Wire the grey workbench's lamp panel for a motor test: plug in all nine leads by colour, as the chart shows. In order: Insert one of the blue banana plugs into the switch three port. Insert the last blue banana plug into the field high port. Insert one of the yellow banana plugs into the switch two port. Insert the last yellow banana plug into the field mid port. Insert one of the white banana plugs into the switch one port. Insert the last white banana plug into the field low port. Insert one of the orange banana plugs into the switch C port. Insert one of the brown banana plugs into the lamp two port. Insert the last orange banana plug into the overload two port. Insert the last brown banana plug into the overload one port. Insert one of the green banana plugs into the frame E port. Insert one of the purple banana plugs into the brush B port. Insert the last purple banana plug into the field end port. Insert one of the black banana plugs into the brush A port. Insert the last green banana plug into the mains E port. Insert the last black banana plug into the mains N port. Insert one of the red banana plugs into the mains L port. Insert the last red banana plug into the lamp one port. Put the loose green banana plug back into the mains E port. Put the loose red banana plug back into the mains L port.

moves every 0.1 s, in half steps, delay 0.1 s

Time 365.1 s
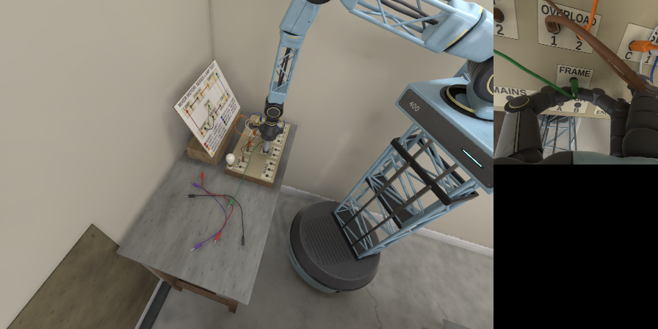C552 R542718448501600507518493598005t500482657i530595676m500510660r470594677e555535431

R497486501t500499500m500501500
R495476502
R490474502t500499500m500502500
R488482501t500498500
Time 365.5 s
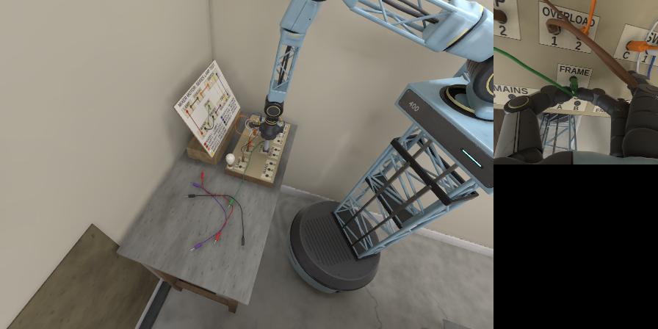C552 R541715448501600507518493598007t500481657i530595676m500512661r470594677e555531431

Rt500496500i500507497m500505500r500507497
R496498500t500497500i500518490m500506499r500517491
Rt500499501i500520488m500505500r500523486
Rt500501501i500518488r500520487
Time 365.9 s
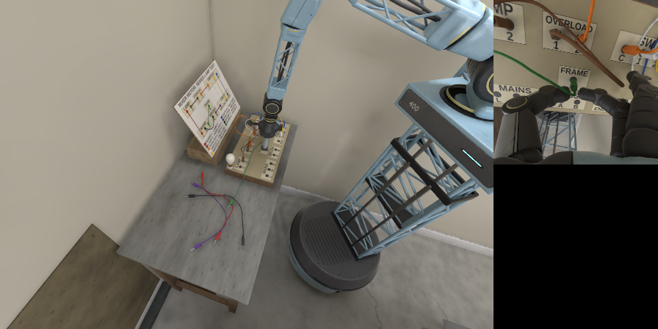C552 R540713448501600507518493598014t500479657i530606671m500516660r470605672e556530431

Ri500513490m500501500r500514489
Ri500509493r500508493
Rt500501500i500506495r500505496
hold
